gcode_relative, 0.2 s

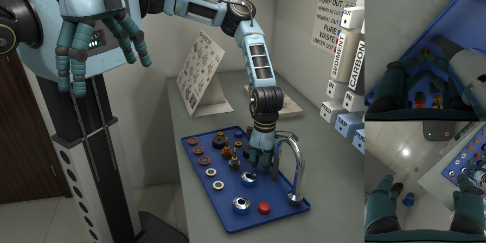R 366 -188 444, 0 0 -100, 0 100 0, 112, tips 19 -66 131, 19 66 131, -19 66 131, -19 -66 131. L 473 208 26, 0 0 -100, 14 -99 0, 1, tips 19 9 131, 19 -8 131, -19 -5 130, -19 6 130. Base. Camera 717 -435 586, -56 66 -51, 79 61 -7

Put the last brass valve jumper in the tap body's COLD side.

T2 G91 G1 X-0.8 Y4.1 Z14.3 A0.0 B0.0 C0.0 S0.0
T2 M100 (thumb) 0.0 -1.5 -0.2
T2 M100 (index) 0.0 2.0 -0.2
T2 M100 (middle) 0.0 2.4 -0.6
T2 M100 (ring) 0.0 -2.5 -0.6
